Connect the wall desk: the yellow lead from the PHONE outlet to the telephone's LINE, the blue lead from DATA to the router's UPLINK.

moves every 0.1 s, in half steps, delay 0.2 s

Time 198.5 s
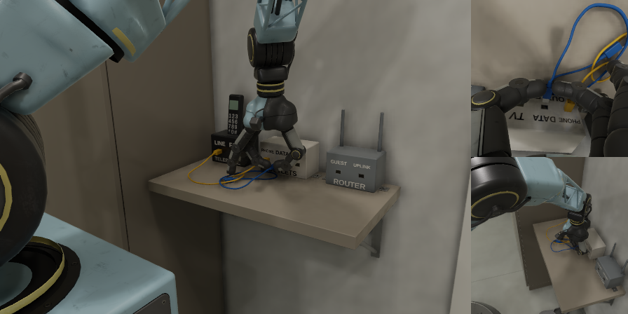C517 R520576470502599510412497547007t500483658i530593677m500513660r470593677e523439370

R509500512
R508500509
R507500508
R505500506
Rt500510494m500485492
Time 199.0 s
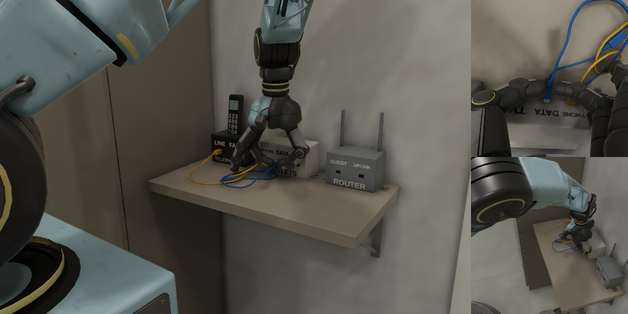C517 R522576473501599510412496547006t500484658i530594676m500513660r470594676e525441371

Rt500511493m500483490
Rt500513492m500480489
Rt500514491m500478487
Rt500507496m500488494
R500500500t500499500m500499500
R498500499m500501500
Rt500499500
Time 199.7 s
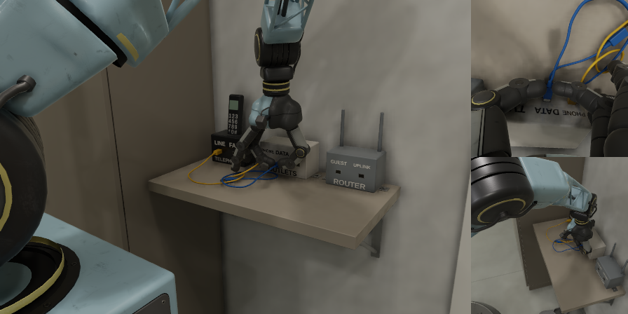C517 R522576474501599510412496547007t500484658i530594676m500513660r470594676e525442371

R498502496t500499500e506502495
R495502494502502501500t500498500m500501500
R491504488506504502500t500495500i500502499m500505500r500502499
R485504486508504503500i500515492m500505499r500515492e490482487
R487502485506504502500t500497500i500517491r500520489e485480491
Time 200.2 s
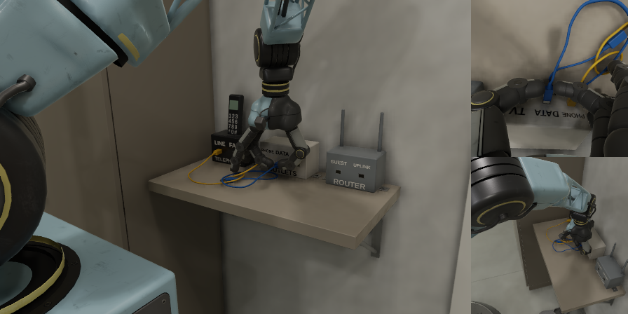C517 R521576473501599511412495548011t500481658i530594676m500516661r470594676e525441370

R489502489503502502500t500499500i500516490r500517490e482482494
R493502492503502502500i500515489r500514490e487488497
Ri500513491r500511491
Rr500509493
Ri500505496
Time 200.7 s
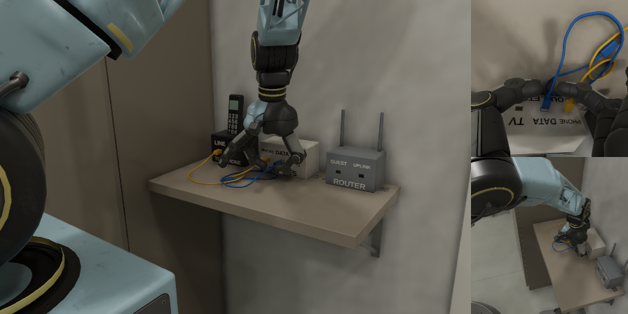C517 R519577470499599516414491550019t500478658i530617663m500520660r470617663e522437368

Rr500503498
R500500503
R502502504i500501499
R504502508
R504502511
R503502512
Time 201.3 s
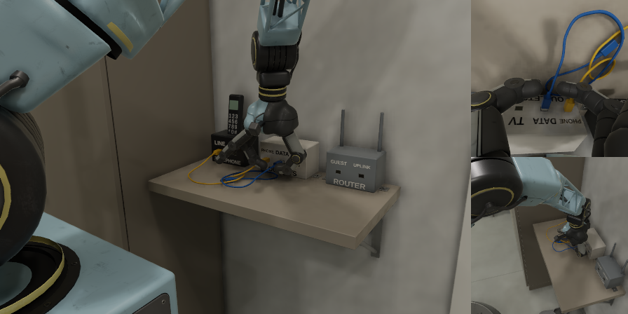C517 R519577470499599516414491550019t500478658i530624657m500520660r470625657e522437368

R503500510
R502500507
hold
Rm500499501
Rt500502500
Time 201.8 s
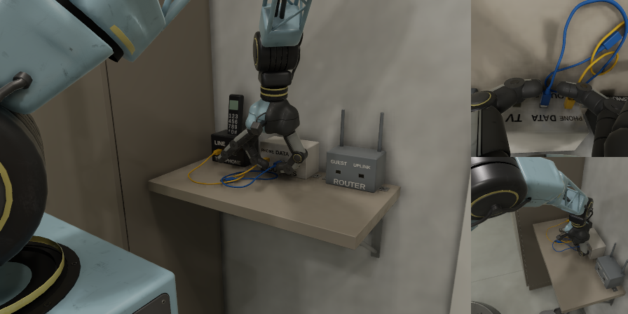C517 R520578473499599516414491550019t500478658i530625657m500520660r470625657e523439370

Rt500505500m500495500
Rm500495500
Rt500504500m500495500
Rt500504500m500495500
Rm500494499
Rt500504500m500494499
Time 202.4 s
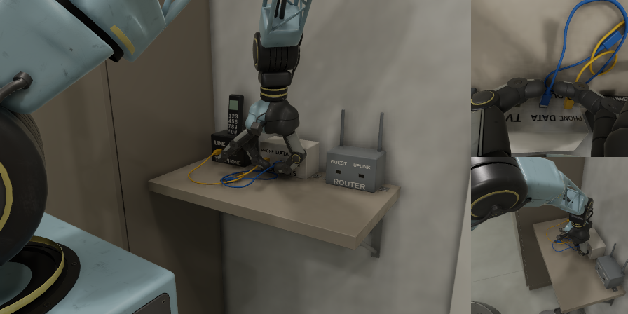C517 R520578473499599516414491550011t500482658i530625657m500516661r470625657e523439370

Rt500498500m500494499
Rt500500499m500498499
Rt500505497i500498502m500491495r500498501
Rt500512493i500493506m500482488r500495504
Rt500517490i500493506m500474482r500493506
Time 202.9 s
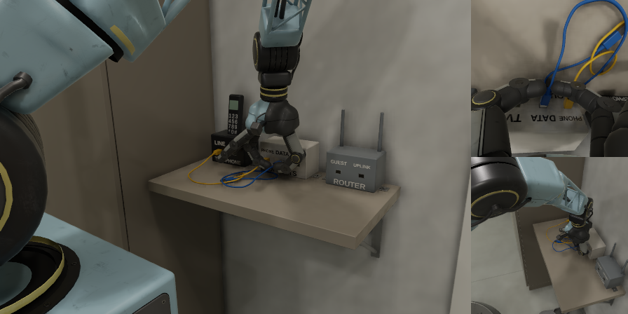C517 R520578473499599516414491550006t500483658i530625657m500512661r470625657e523439370

Ri500492506r500492506
R503498502i500492506r500492506
R506498502t500514492i500492506r500492506
R508498503i500492505r500492505
R510496507i500492505m500476484r500492505
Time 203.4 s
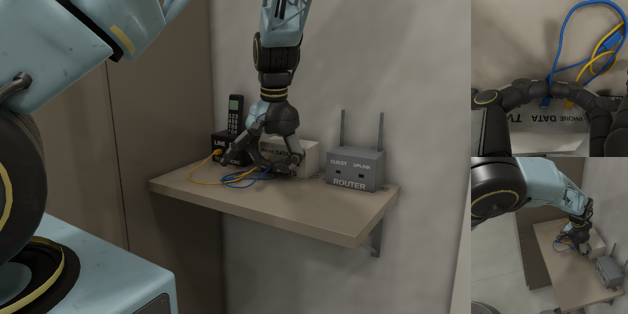C517 R520578473499599516414491550000t500487656i530615665m500509658r470615665e523439370

R510496510i500492505r500492505
R509498512t500515491i500492505r500492505
R509498512i500493504r500492504
R507498513
R507498513r500496502
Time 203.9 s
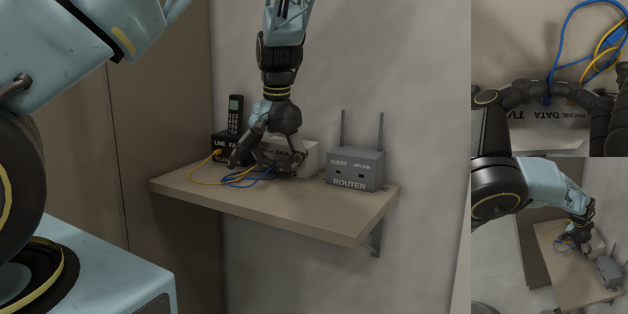C517 R521577473499599515414491550000t500487656i530603673m500509659r470603672e523440370

Ri500498501r500496502
hold
hold
R505498509
R504498505
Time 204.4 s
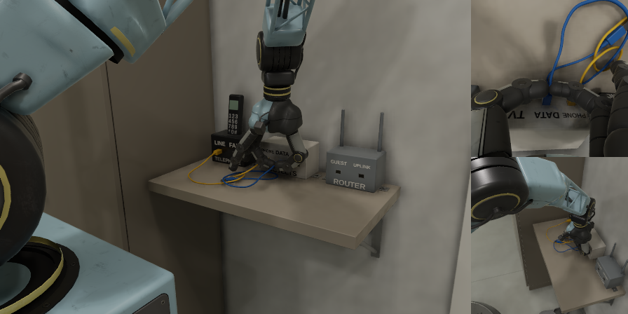C517 R521578474499599516414491550000t500487656i530598675m500509659r470595676e523440370

R500498503
R498498499
hold
hold
hold
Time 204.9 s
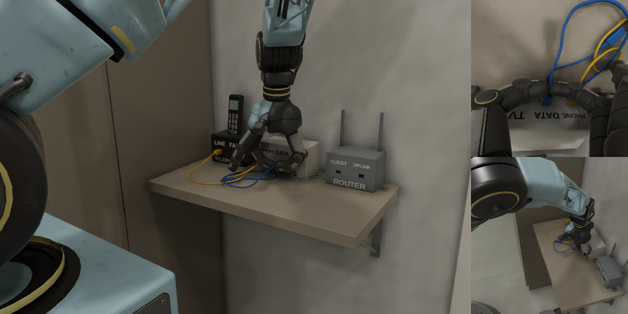C517 R521577473499599516414491550000t500488656i530598676m500509659r470595677e523439370

R498498499
R497498498
Rt500513492i500499500m500477485
Rt500511494i500498500m500482489r500499500
Rt500512493m500480487
Rt500514492i500498501m500478485
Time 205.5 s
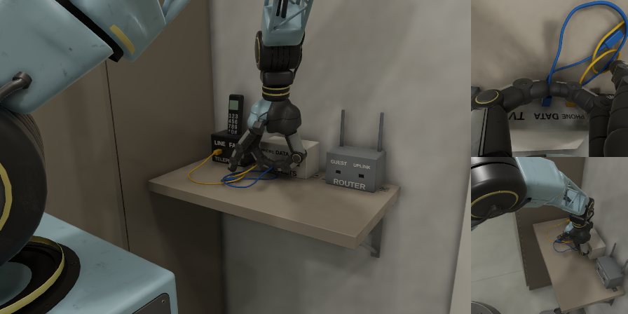C517 R521577473499599516414491550000t500489656i530596676m500507658r470594677e523439370

Rm500477484r500501500
R502500504
R505500506t500514492
Rt500508495i500508496m500485490r500508496
R504498505t500497500i500520488m500501498r500517491
R500498503t500489502i500521487m500512501r500528482
Rt500489502i500516489m500513501
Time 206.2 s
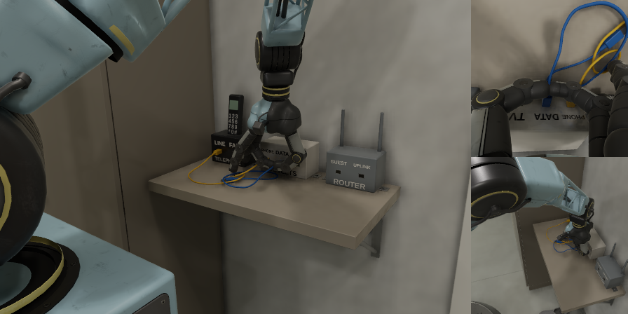C517 R521577473499599516414491550000t500489656i530596676m500506658r470596676e523439370

R497496498t500490502i500512491m500512501r500510492
R495490494t500495501i500509493m500506501r500505496
R490476487500504500500t500499500m500501500r500504496
R483464479500512500500i500504497r500504497
R474452472500530500500
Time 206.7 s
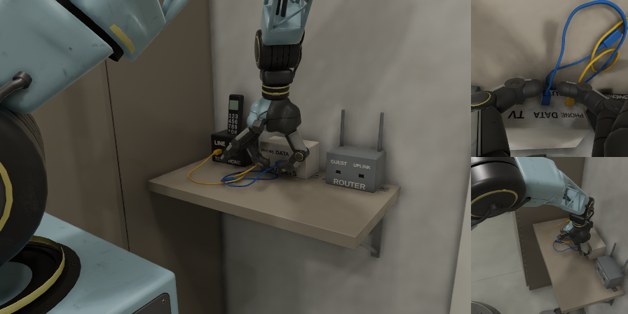C517 R520576473499599516414491550020t500478658i530621660m500521660r470621660e522438369

R464446465500548500500m500499500
R461446465497564500500
R459452468497576500500
R462460474497582500500e409452500
R463466479497584500500e421464505
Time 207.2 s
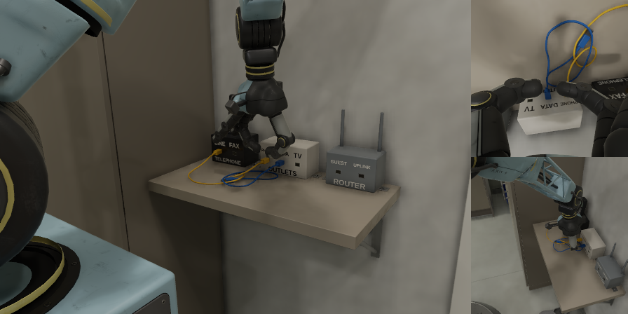C517 R513564465505599515436491576019t500478658i530625656m500520660r470624658e506424364

R469472484497584500500e431474510
R470476487497584500500e440480512
R472480491497584500500
R476484494499584502500
R478490499499584502500
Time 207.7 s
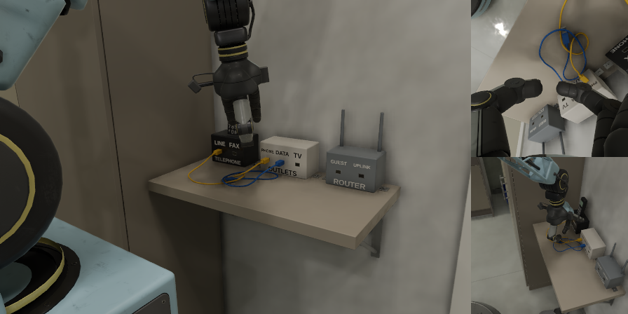C517 R504555460513599507507492599018t500478658i530625657m500520660r470624658e485414365

R478490499499584502500
R482496501499582502500
R486498505499582502500
R487504507499584502500
R487506510499584502500e498514529
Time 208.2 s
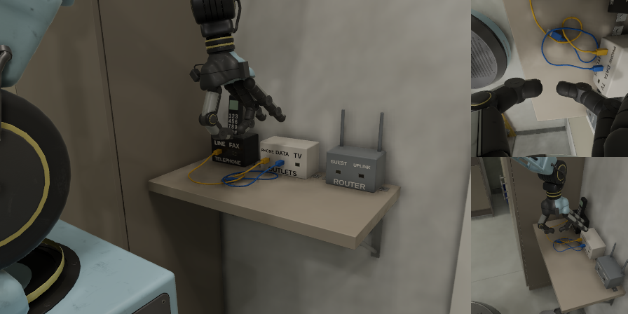C517 R498552459513599495575493566018t500478658i530625657m500520660r470624658e477413371

R491510511499584502500
R496512515500584503500
R495518516500584503500
R498522519500584503500
R501526521500582503500
